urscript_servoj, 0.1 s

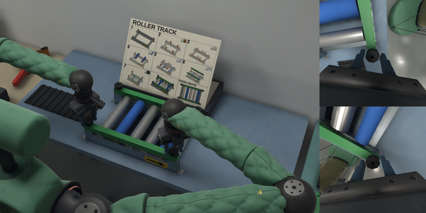R joints 114 66 -112 136 -84 83 -156, 540 -280 116, 0 -1 -100, 70 -72 1, 44. L joints 104 44 -101 133 -83 82 157, 536 95 117, 0 0 -100, -93 36 0, 44. Torso joints 594. Base. Camera -390 -682 1322, 65 32 -69, 43 -90 -1
servoj([1.9916, 1.1484, -1.9555, 2.3678, -1.4624, 1.4555, -2.7293]) # right
rq_move(153) # right
servoj([1.8225, 0.7680, -1.7564, 2.3298, -1.4544, 1.4353, 2.7362]) # left
rq_move(153) # left
set_torso([0.594])
set_base([0.000, 0.000, 0.0000])

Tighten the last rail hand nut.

servoj([1.9919, 1.1484, -1.9550, 2.3681, -1.4604, 1.4554, -2.7294]) # right
rq_move(245) # right
servoj([1.8223, 0.7683, -1.7567, 2.3302, -1.4538, 1.4362, 2.7361]) # left
rq_move(245) # left
set_base([0.000, 0.000, 0.0004])
